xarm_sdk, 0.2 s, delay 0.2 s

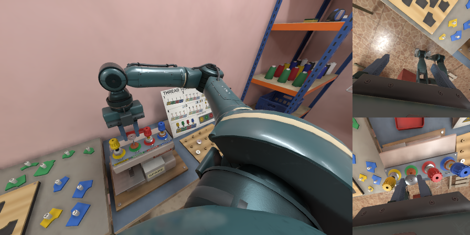R 401 -200 1032, 0 1 -100, -35 -94 -1, 31. L 323 330 1112, 0 0 -100, 0 -100 0, 110. Base. Head -51 37. Camera 84 -67 1339, 50 -62 -60, -78 -63 0
right.set_servo_cartesian([401.3, -199.5, 1031.7, -179.6, 0.3, -20.4])
right.set_gripper_position(239)
left.set_servo_cartesian([323.1, 329.6, 1112.1, -180.0, -0.1, 0.0])
left.set_gripper_position(850)
base.move(0.0, 0.0, 0.0)
head.move(-51.0, 37.1)

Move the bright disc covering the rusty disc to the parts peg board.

right.set_servo_cartesian([386.6, -226.7, 1069.9, -179.6, 0.3, -20.3])
right.set_gripper_position(193)
left.set_servo_cartesian([323.1, 329.5, 1111.8, -180.0, 0.0, 0.0])
head.move(-50.9, 37.1)
